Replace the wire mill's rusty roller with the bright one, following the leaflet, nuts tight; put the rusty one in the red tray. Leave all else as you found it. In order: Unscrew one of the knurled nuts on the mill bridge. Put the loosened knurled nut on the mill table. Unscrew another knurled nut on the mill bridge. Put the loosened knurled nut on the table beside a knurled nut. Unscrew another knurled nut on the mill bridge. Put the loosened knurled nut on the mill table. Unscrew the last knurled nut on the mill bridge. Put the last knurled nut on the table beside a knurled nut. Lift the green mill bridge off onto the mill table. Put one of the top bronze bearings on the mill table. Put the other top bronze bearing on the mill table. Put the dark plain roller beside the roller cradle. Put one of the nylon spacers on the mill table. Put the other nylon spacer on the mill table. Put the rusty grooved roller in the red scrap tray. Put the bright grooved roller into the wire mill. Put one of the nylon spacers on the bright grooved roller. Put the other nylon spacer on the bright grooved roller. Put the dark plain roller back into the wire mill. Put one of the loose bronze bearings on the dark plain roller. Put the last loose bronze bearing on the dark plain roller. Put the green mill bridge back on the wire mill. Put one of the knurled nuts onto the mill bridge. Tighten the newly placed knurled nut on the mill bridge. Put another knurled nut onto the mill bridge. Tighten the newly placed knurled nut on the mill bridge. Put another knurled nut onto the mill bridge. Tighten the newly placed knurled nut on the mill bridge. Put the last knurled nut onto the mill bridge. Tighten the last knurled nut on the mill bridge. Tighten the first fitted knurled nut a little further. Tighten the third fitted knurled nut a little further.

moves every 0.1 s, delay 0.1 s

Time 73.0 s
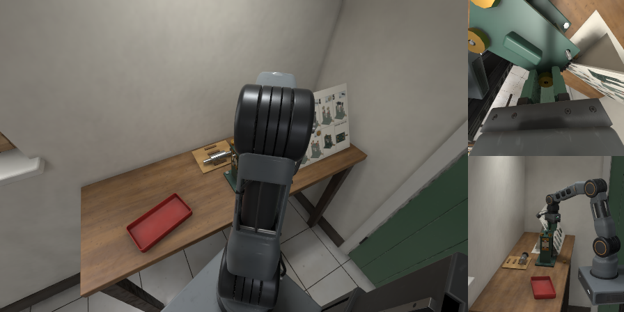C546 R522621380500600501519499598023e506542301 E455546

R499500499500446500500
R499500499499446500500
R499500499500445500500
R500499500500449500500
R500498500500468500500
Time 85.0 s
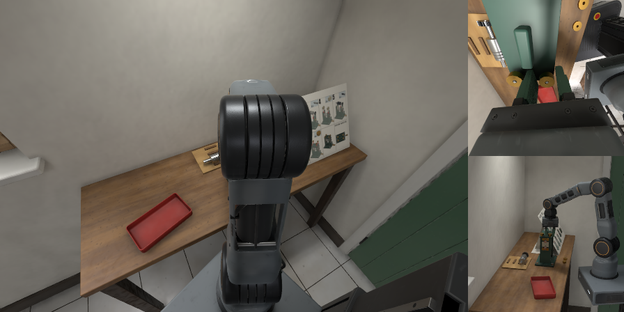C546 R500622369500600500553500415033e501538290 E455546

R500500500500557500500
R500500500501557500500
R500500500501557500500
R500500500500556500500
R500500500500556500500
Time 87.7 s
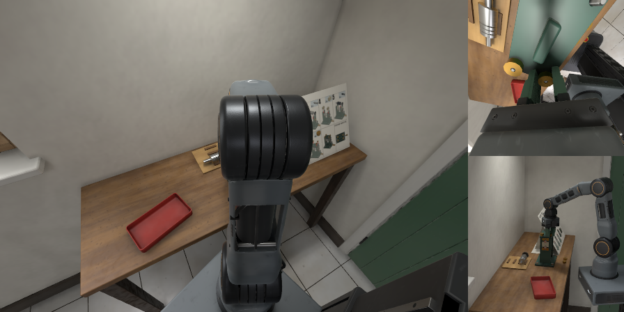C546 R500622368500600500594500466023e501538290 E455546

R499499502500443500500
R499499502500443500500
R498499502500443500500
R498499502500443500500
R498499502500443500500
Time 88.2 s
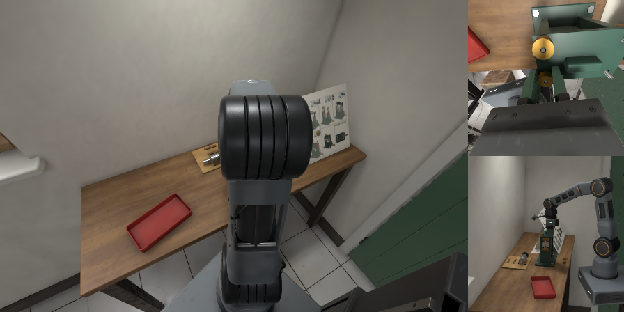C546 R500622368500600500577500564023e501538290 E455546

R498499502500443500500
R497499501500443500500
R497499501500443500500
R497499501500443500500
R497499500499446500510
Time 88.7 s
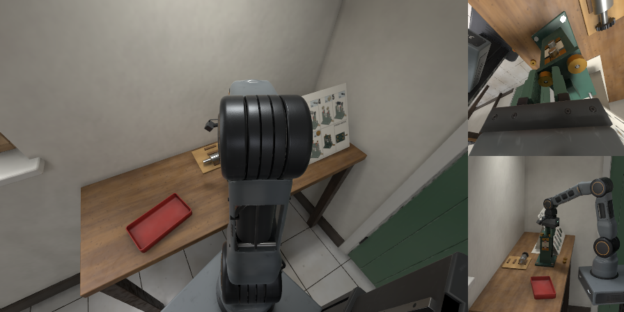C546 R500622368500600501483499598023e501538290 E455546

R497500500499460500500
R497500500500477500500
R497500500500490500500
R500500500
R501500500
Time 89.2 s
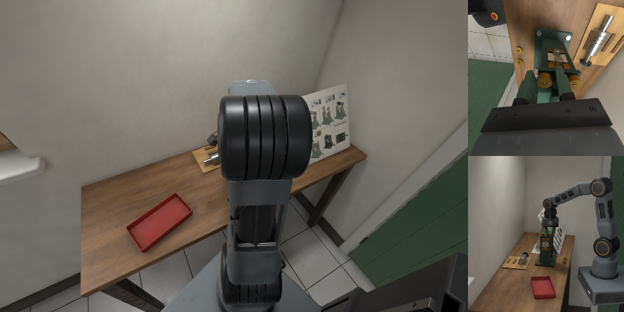C546 R499622369500600501429500570033e501538290 E455546

R501500500
hold
hold
hold
R500500500500524500500
R500500500500547500500
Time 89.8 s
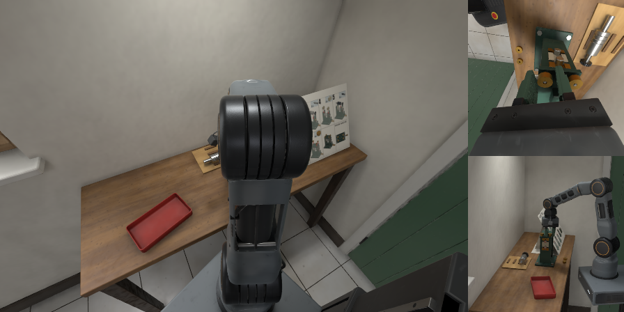C546 R500622369500600501429500570033e501538290 E455546

R500500500500556500500
R500500500500556500500
R500500500500557500500
R500500500501557500500
R500500500501557500500
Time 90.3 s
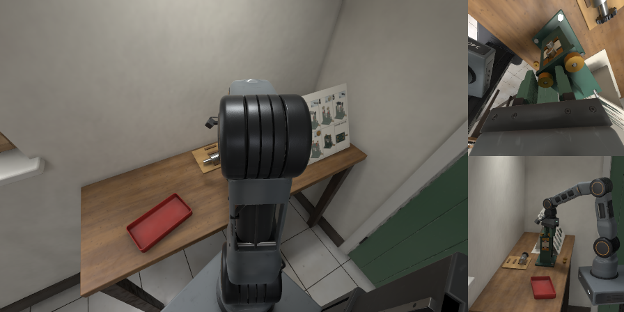C546 R500622369500600500517500599033e501538290 E455546

R500499500500557500500
R500500500500557500500
R500500500500557500500
R500500500500557500500
R500500500500557500500
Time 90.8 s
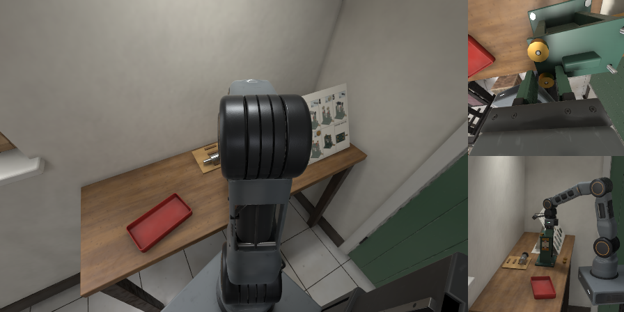C546 R500622369500600500594500535033e501538290 E455546

R500500500501557500500
R500500500501557500500
R500500500500556500500
R500500500500556500500
R500500500501557500500
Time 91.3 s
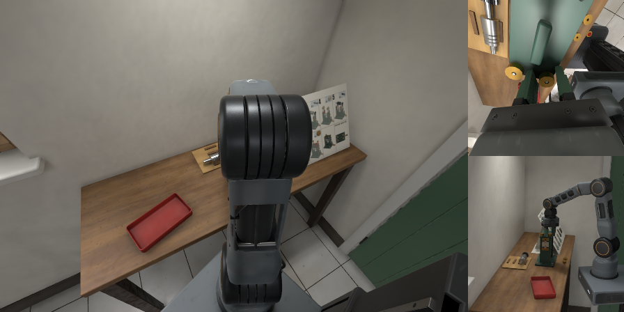C546 R500622369500600500577500436033e501538290 E455546

R500500500501557500500
R500500500500557500500
R500500500500557500500
R500500500501557500500
R500500500501557500500
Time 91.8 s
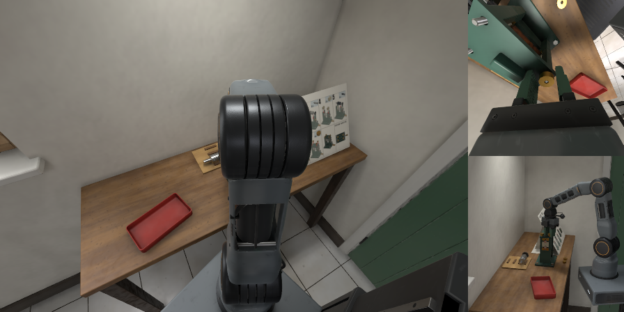C546 R500622369500600500483500401033e501538290 E455546

R500499500500557500500
R500500500500554500467
R500500500500539500500
R499500500500523500500
R499500500500510500500
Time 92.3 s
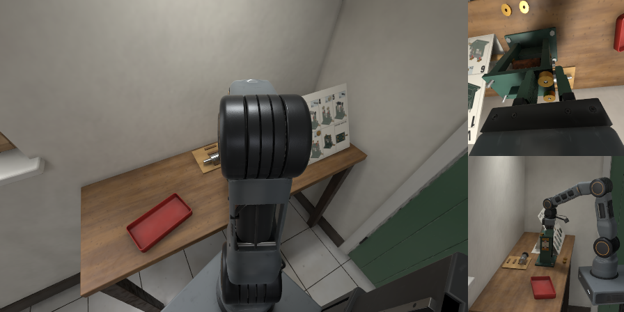C546 R500622369500600500410500456029e501538290 E455546

hold
hold
hold
hold
R499500500500476500500
R499500500500453500500
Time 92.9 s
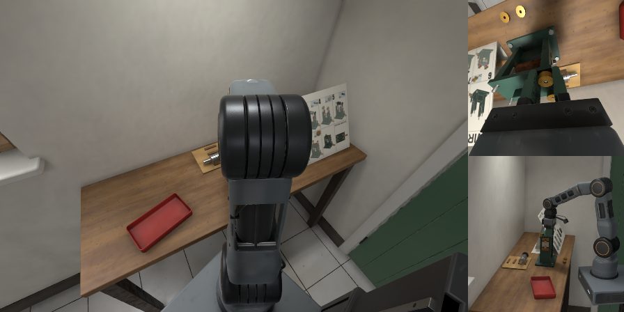C546 R500622369500600500408500461024e501538290 E455546

R499500500500443500500
R499500500500443500500
R499500500500443500500
R500500500500443500500
R500500500499443500500
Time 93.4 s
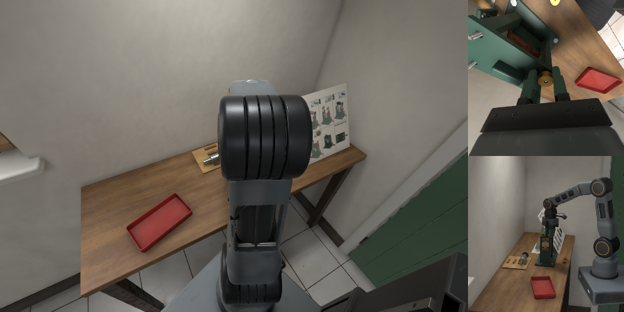C546 R499622369500600501486501401024e501538290 E455546

R500500501499443500500
R500500501499443500500
R500500501499443500500
R500500501499443500500
R500500502500443500500
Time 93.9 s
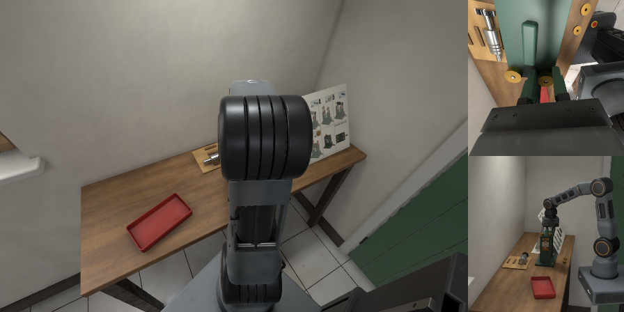C546 R500622368500600500579500439024e501538290 E455546

R499500502500444500500
R499500502500443500500
R499500502500443500500
R499500502500443500500
R499500502500443500500
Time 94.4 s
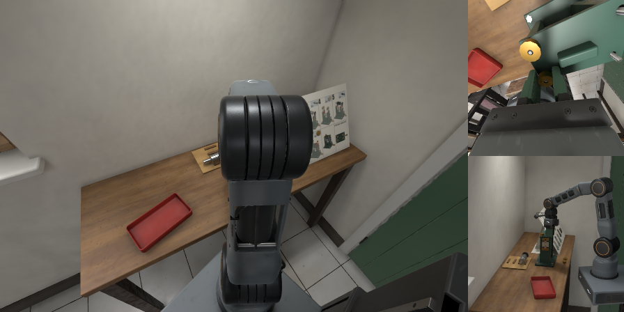C546 R500622368500600500593500537024e501538290 E455546

R498500502500443500500
R498500502500443500500
R498500501500443500500
R497500501500443500500
R497500501500443500500
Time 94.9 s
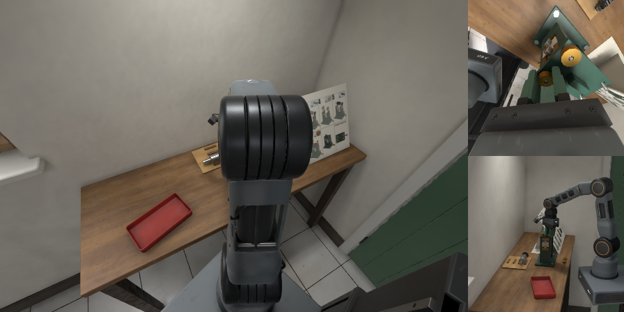C546 R500622368500600500514500599024e501538290 E455546

R497500501500443500500
R497500500500446500510
R497500500500461500509
R498500500500477500500
R498500500500490500500
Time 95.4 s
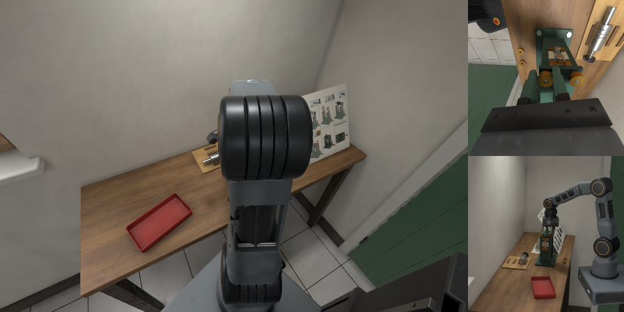C546 R500622369500600501433500574024e501538290 E455546

hold
hold
hold
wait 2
R501500500500523500500
R500500500500547500500
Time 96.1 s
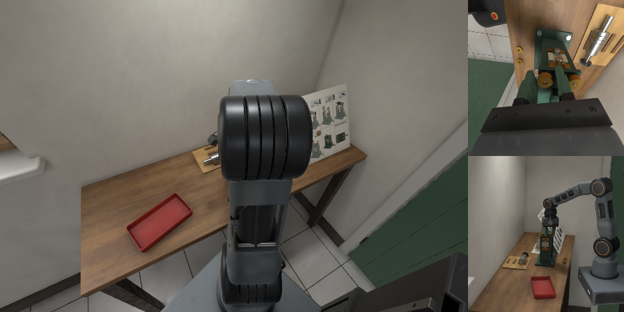C546 R499622369500600501429500570033e501538290 E455546

R500500500500557500500
R500500500500557500500
R500500500500557500500
R500500500500557500500
R500500500500556500500
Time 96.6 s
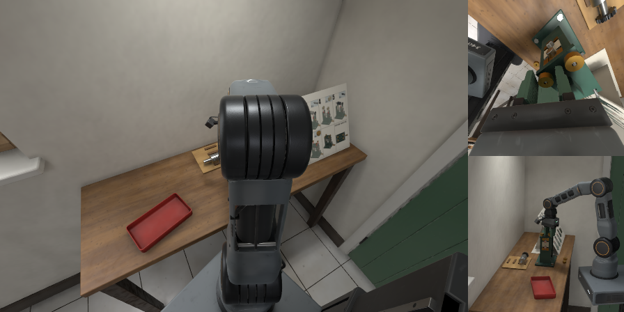C546 R500622369500600500517500599033e501538290 E455546

R500500500500556500500
R500500500501557500500
R500500500501557500500
R500500500500557500500
R500500500500557500500
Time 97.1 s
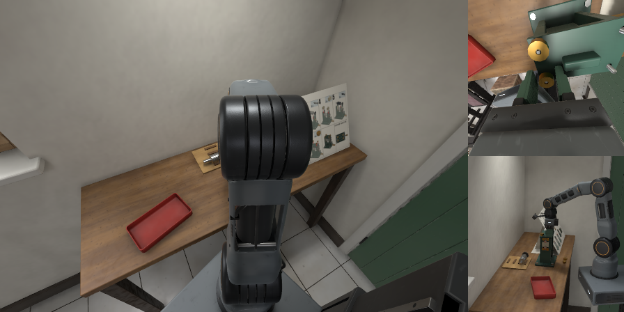C546 R500622369500600501594499535033e501538290 E455546

R500500500500557500500
R499499500500557500500
R500500500501557500500
R500500500501557500500
R500500500500557500500
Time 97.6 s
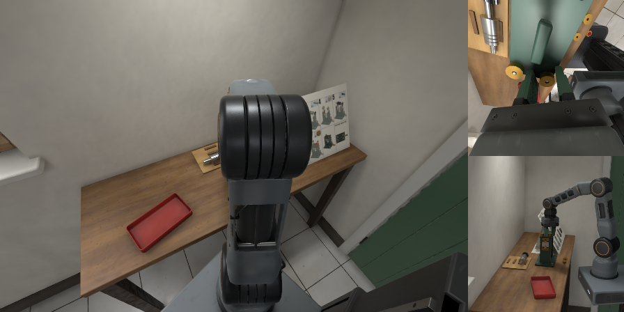C546 R499622369500600500577500436033e501538290 E455546

R500500500500556500500
R500500500500556500500
R500500500501557500500
R500500500501557500500
R500500500500557500500
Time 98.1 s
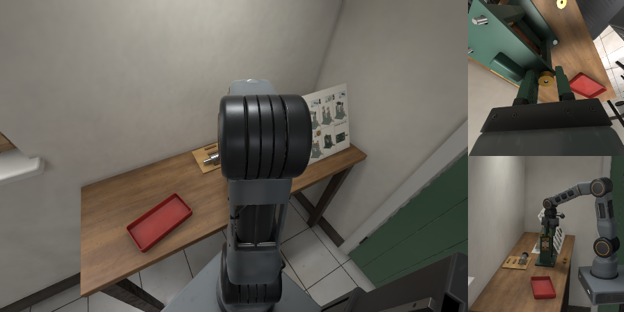C546 R499622369500600500483500401033e501538290 E455546

R500500500500557500500
R500500500500554500467
R500500500501539500500
R500500500501523500500
R500500500500510500500
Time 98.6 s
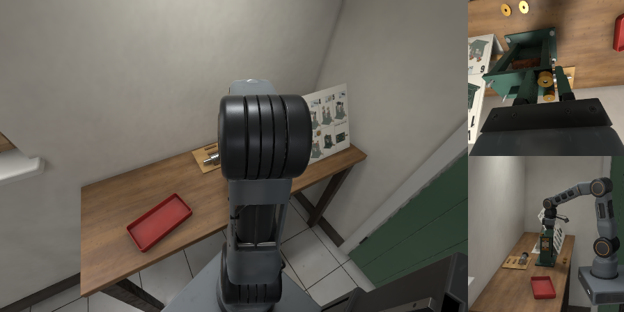C546 R500622369500600500410500456033e501538290 E455546

hold
hold
hold
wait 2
R499499500500477500500
R499499500500453500500
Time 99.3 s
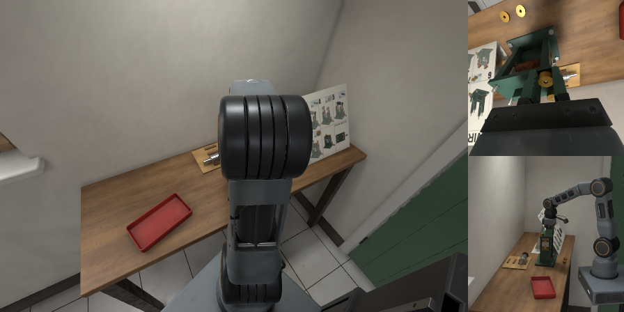C546 R500622369500600500407500464023e501538290 E455546

R499499500500443500500
R499499500499443500500
R499499500499443500500
R499499500500443500500
R500499501500443500500
